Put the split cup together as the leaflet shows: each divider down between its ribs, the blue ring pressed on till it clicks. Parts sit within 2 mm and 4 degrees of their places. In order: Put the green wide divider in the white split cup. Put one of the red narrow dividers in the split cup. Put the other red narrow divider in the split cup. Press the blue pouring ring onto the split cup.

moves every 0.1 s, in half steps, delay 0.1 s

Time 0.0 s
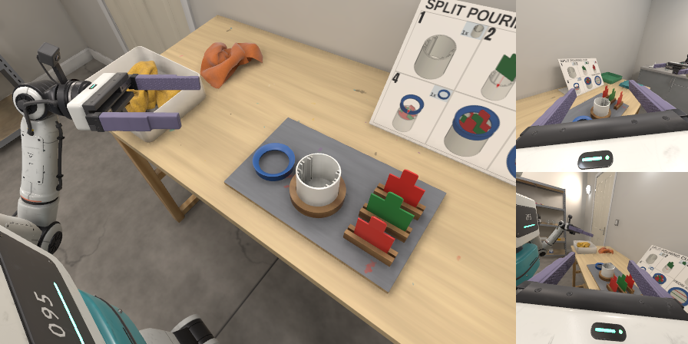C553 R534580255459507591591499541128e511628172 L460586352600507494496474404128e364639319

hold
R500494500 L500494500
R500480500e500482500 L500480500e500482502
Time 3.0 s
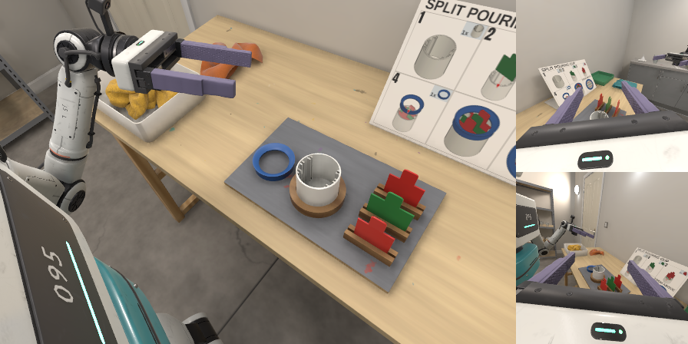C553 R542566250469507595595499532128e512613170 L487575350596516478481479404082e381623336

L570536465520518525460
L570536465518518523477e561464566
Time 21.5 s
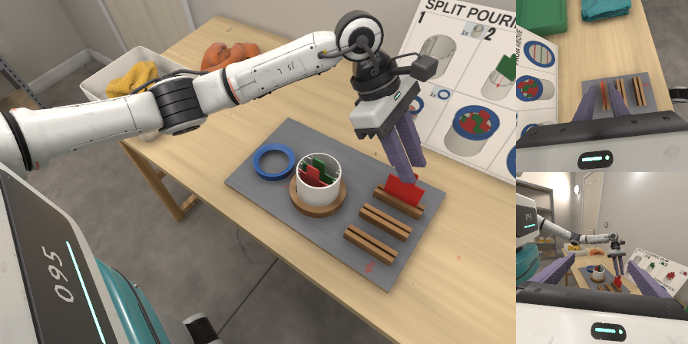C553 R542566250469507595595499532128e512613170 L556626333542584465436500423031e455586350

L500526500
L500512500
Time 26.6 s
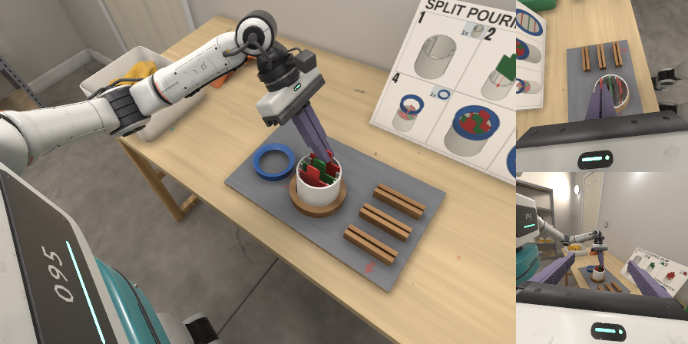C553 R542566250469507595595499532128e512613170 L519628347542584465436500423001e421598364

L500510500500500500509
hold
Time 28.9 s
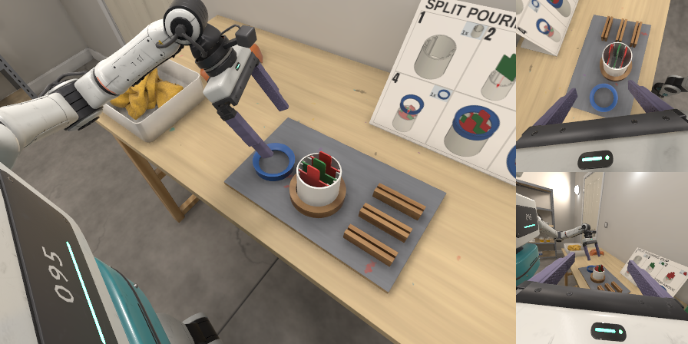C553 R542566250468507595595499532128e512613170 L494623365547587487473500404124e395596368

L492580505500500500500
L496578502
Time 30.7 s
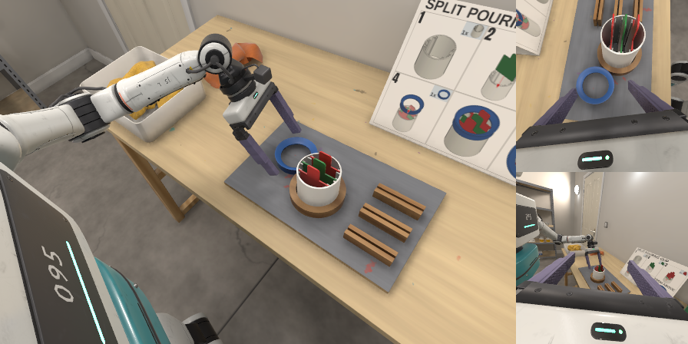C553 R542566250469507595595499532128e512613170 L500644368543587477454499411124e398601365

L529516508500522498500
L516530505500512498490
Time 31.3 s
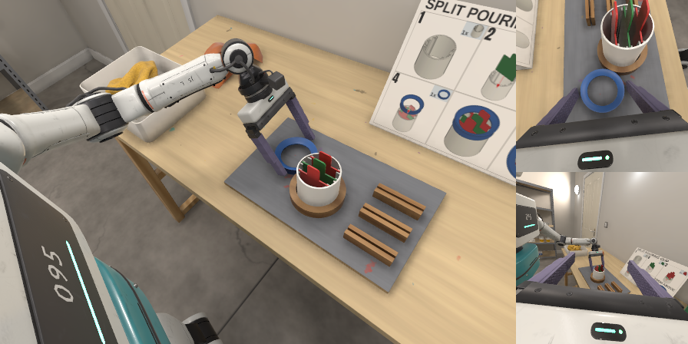C553 R542566250469507595595499532128e512613170 L505651369541586470441500419114e407602364

hold
L498500500500500500460
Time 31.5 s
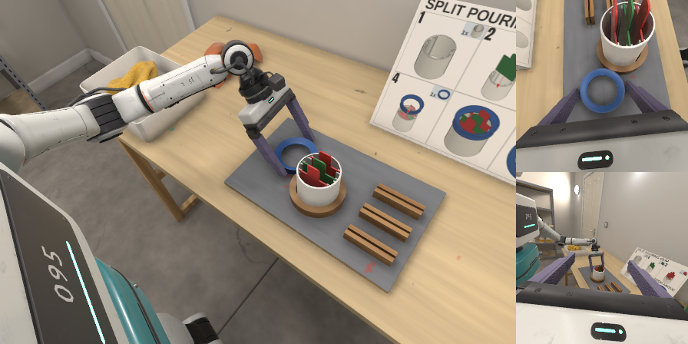C553 R542566250469507595595499532128e512613170 L505651369541587471441500419114e407602364

L500500500500500500460
L500500500500500500490
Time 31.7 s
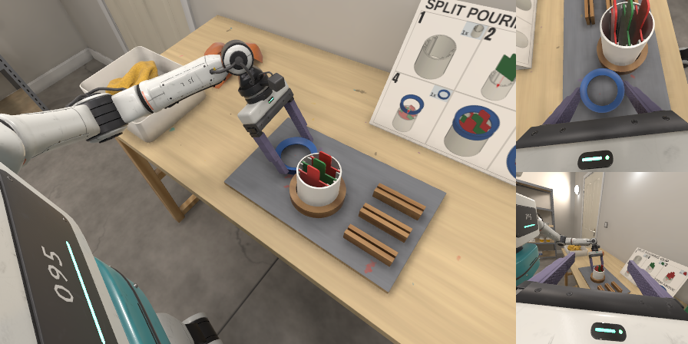C553 R542566250469507595595499532128e512613170 L505651369541587471441500419100e407602364

L500500500500500500490
L500500500500500500490
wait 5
L500484500
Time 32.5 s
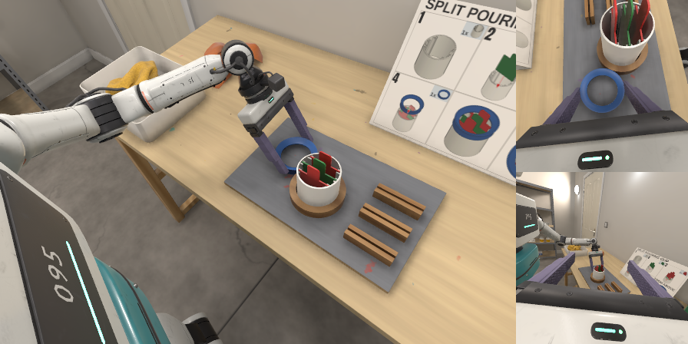C553 R542566250469507595595499532128e512613170 L505651369541587471441500419100e407602364

L500462500
L500432500
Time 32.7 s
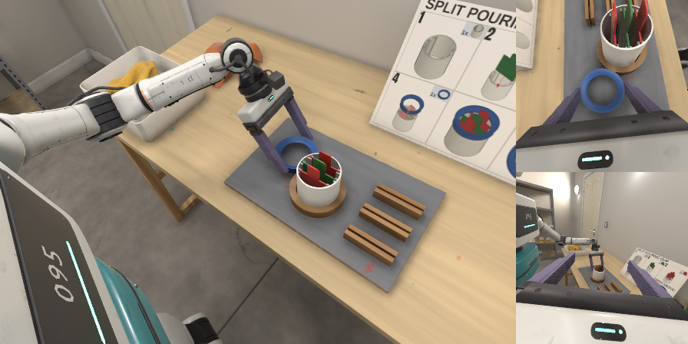C553 R542566250469507595595499532128e512613170 L505649369541587471441500419100e407601364

L500408500e511476515
L500396500
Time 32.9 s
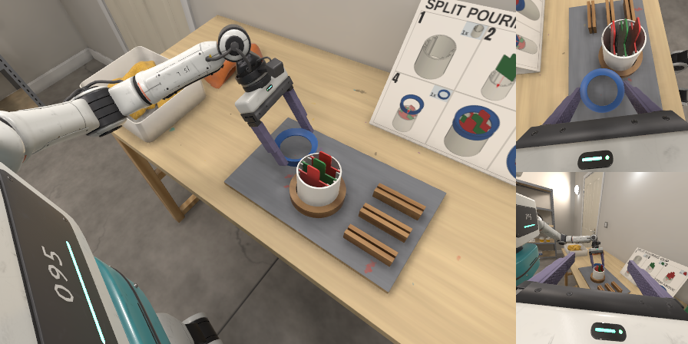C553 R542566250468507595595499532128e512613170 L505640369541587471441501419100e407599366

L502394494
L510402475
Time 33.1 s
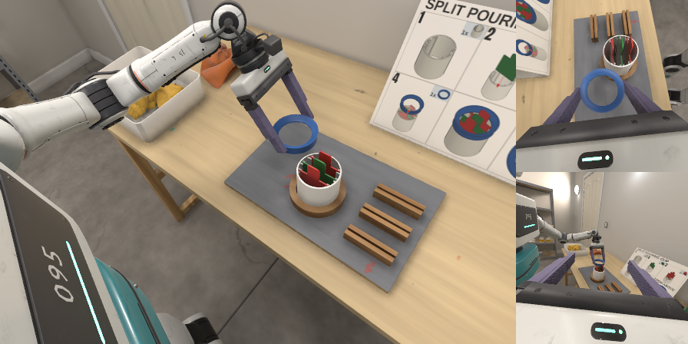C553 R542566250468507595595499532128e512613170 L505629369541587471441501419100e409596368

L519418453
L529450426
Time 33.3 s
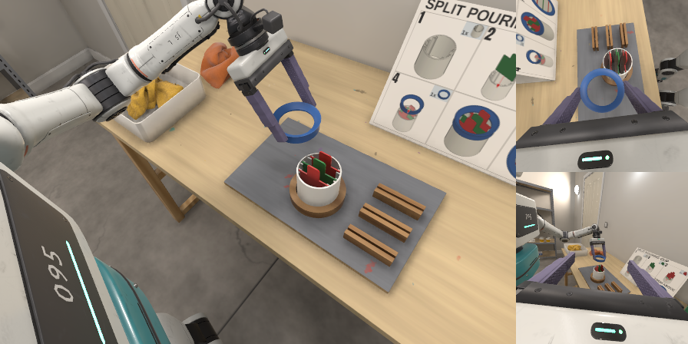C553 R542566250468507595595499532128e512613170 L506618366541587471441501419100e412592370

L534480409
L534496413e539518481
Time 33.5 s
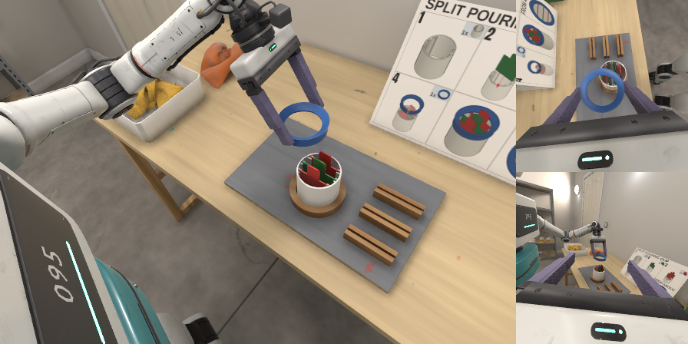C553 R542566250468507595595499532128e512613170 L510614357540587471441500419100e416591370

L529502430
L517512455498500500500
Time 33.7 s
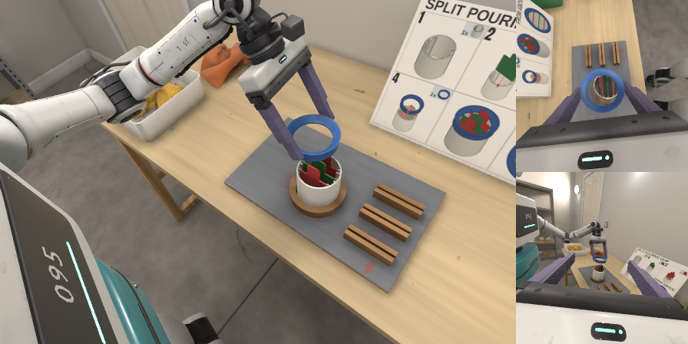C553 R542566250468507595595499532128e512613170 L513614348540587471441500419100e420593368

L508516477
L503512492
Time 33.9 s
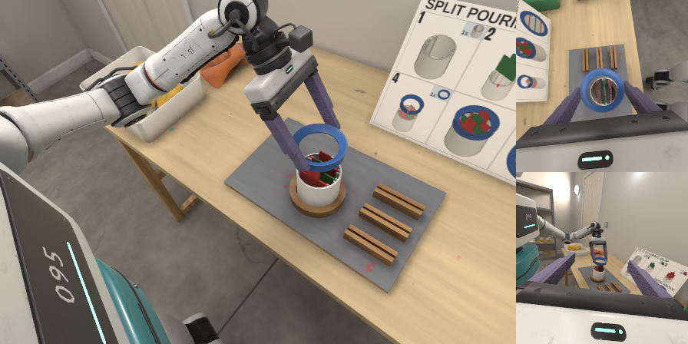C553 R542566250468507595595499532128e512613170 L515615344540587471441500419100e422594366

L500506498
hold
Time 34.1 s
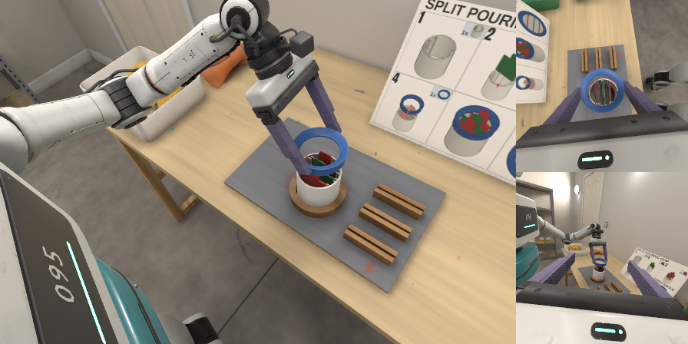C553 R542566250468507595595499532128e512613170 L515616343540587470441500419100e422595366

hold
L500514502
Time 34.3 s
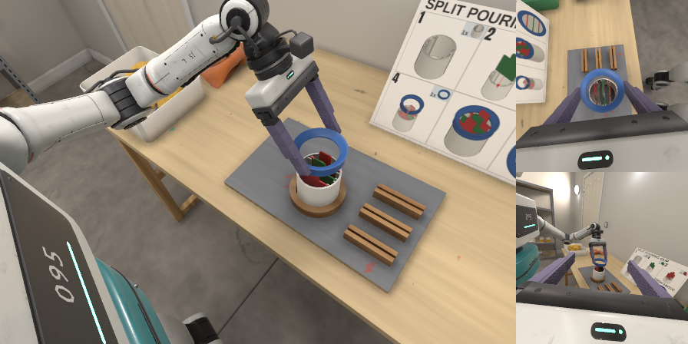C553 R542566250469507595595499532128e512613170 L515617343540587470441500419100e422595366

L502530502
L502546502
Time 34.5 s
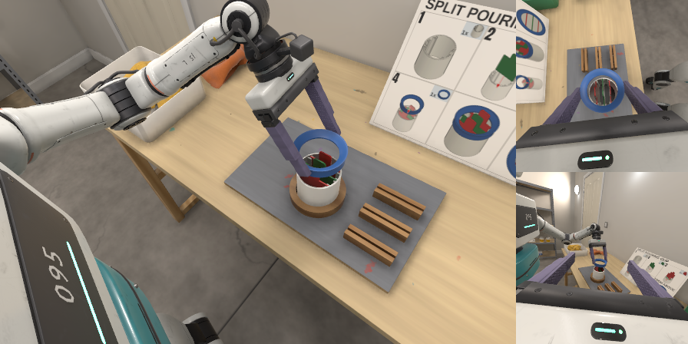C553 R542566250469507595595499532128e512613170 L515619343540587470441500419100e422596366

L500550500
L500540500
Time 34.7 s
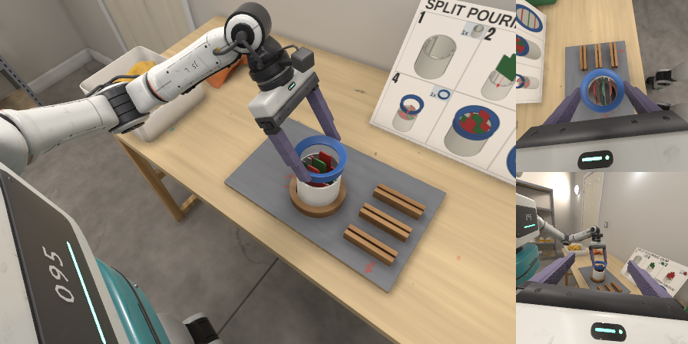C553 R542566250469507595595499532128e512613170 L515624344540587470441500419100e421597365

L500526500
L500516500
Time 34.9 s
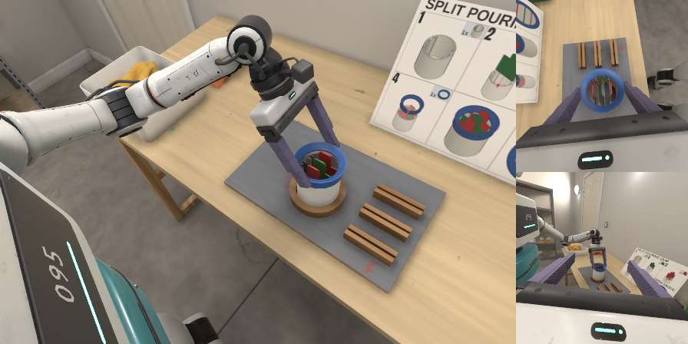C553 R542566250469507595595499532128e512613170 L515628344540587470441500419100e419599364

L500512500
hold
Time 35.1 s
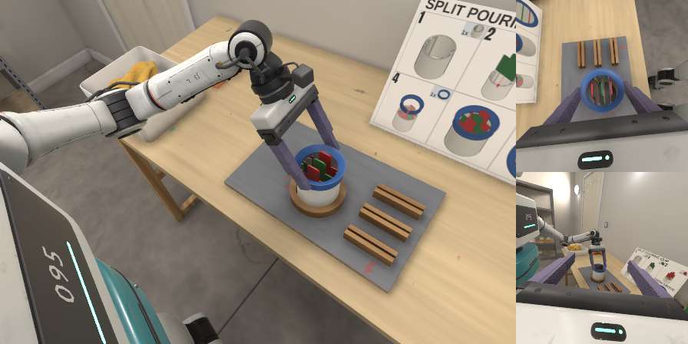C553 R542566250469507595595499532128e512613170 L515629343540587470441500419100e419600364

hold
hold
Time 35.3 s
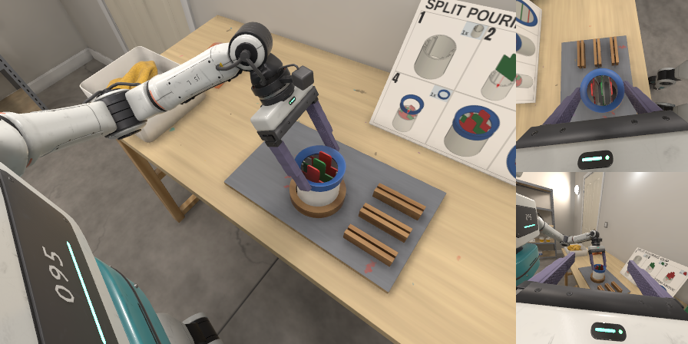C553 R542566250469507595595499532128e512613170 L515630343540587470441500419100e418600364

L500506500
L500514500
L500518500
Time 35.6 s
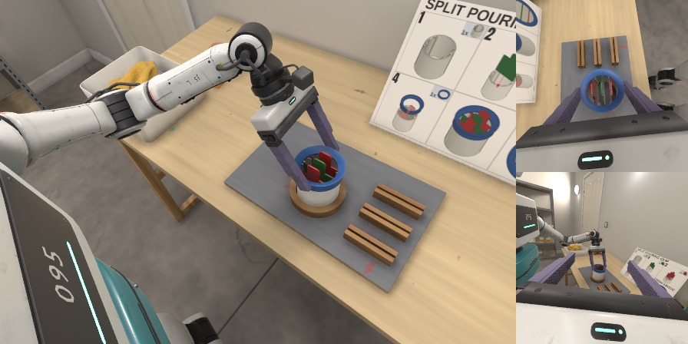C553 R542566250469507595595499532128e512613170 L515630343540587470441500419100e418600364

L500522500
L498528502
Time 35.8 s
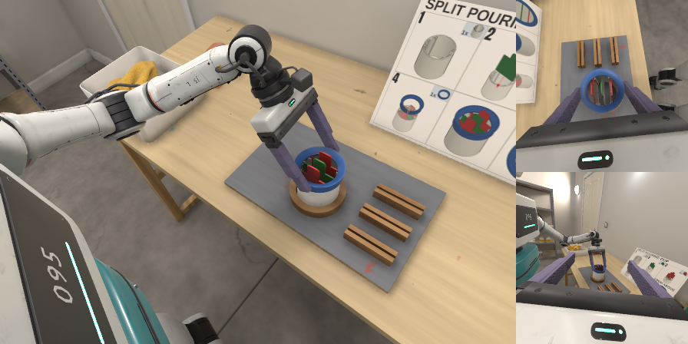C553 R542566249468507595595499532128e512613170 L515631343541586470441500419100e418600363

L498534502
hold
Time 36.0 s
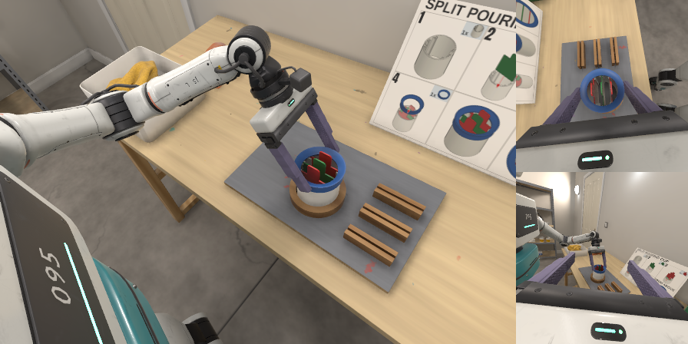C553 R542566249469507595595499532128e512613170 L515631343542586470441500419100e417601363

hold
L500532502
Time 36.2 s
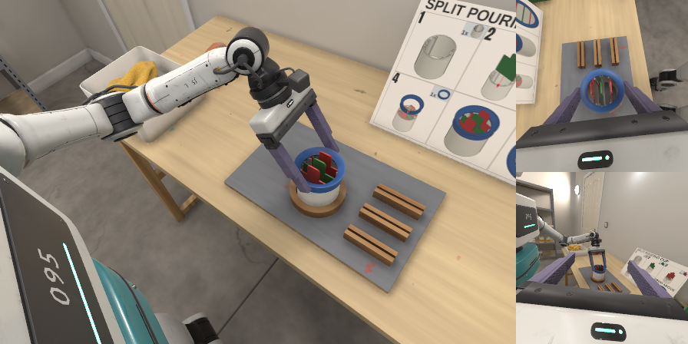C553 R542566249469507595595499532128e512613170 L515631343543585470441501419100e417601363

hold
L500530502
L498520502
L498508502
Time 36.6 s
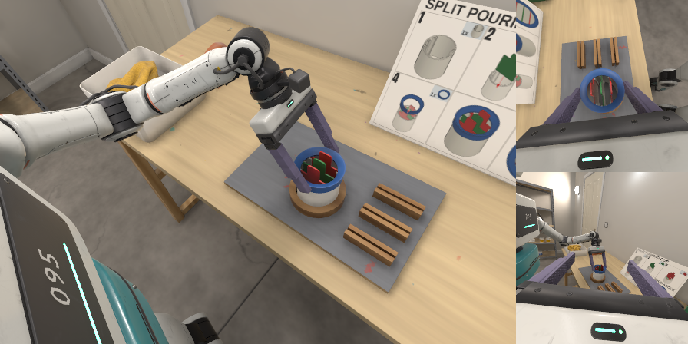C553 R542566249469507595595499532128e512614170 L515631343542585470441501419100e417601363

L500496502
L500486500
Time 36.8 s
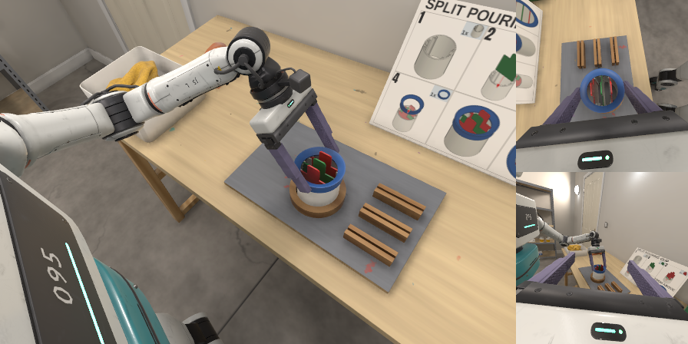C553 R542566249469507595595499532128e512614170 L515631343542586470441501419100e417601364

L500486500e508498497
hold
